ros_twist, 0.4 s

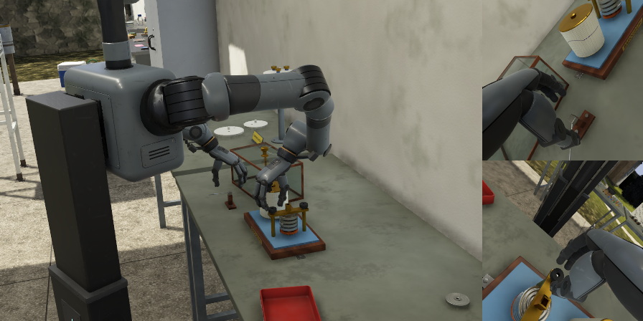R 448 -97 141, -1 -1 -100, -94 33 0, 31, tips 17 23 123, 26 70 124, 6 71 125, -13 40 66. L 549 225 91, 0 -1 -100, -62 78 -1, 68, tips 17 -4 124, 27 -89 125, 6 -89 125, -16 -88 121. Base. Camera -629 -1216 837, 61 71 -34, 74 -67 -6

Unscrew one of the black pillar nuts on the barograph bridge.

right_twist: {linear: {x: -0.004, y: 0.001, z: 0.000}, angular: {x: 0.01, y: 0.00, z: -2.09}}
right_gripper: {position: 0.031}
right_thumb: {thumb_x: 0.000, thumb_y: 0.000, thumb_z: 0.000}
right_index: {index_x: 0.000, index_y: 0.000, index_z: 0.000}
right_middle: {middle_x: 0.000, middle_y: 0.000, middle_z: 0.000}
right_ring: {ring_x: 0.000, ring_y: 0.000, ring_z: 0.000}
left_twist: {linear: {x: 0.000, y: 0.000, z: 0.000}, angular: {x: 0.00, y: 0.00, z: 0.00}}
left_gripper: {position: 0.068}
left_thumb: {thumb_x: 0.000, thumb_y: 0.000, thumb_z: 0.000}
left_index: {index_x: 0.000, index_y: 0.000, index_z: 0.000}
left_middle: {middle_x: 0.000, middle_y: 0.000, middle_z: 0.000}
left_ring: {ring_x: 0.000, ring_y: 0.000, ring_z: 0.000}
cmd_vel: {linear: {x: 0.000, y: 0.000}, angular: {z: 0.000}}
